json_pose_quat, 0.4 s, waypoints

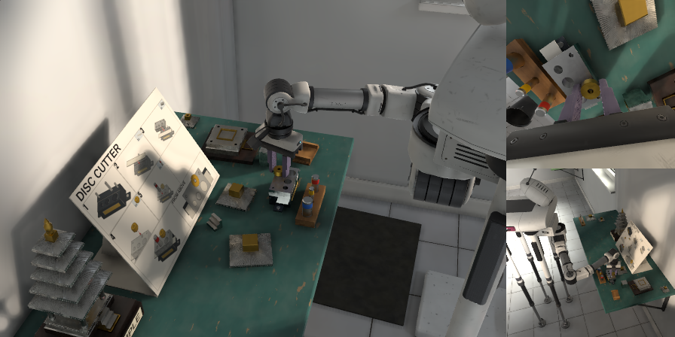R 667 -142 68, 0 0 -100, 100 0 0, 28. Base. Camera 80 832 1021, 43 -63 -64, -84 -55 -3
{"arm": {"position": [0.667, -0.142, 0.068], "rotation": [0.001, -0.708, -0.706, 0.002], "gripper": 0.028}, "base": [0.000, 0.000, 0.000]}

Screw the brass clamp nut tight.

{"arm": {"rotation": [0.000, -0.714, -0.700, 0.002], "gripper": 0.043}}
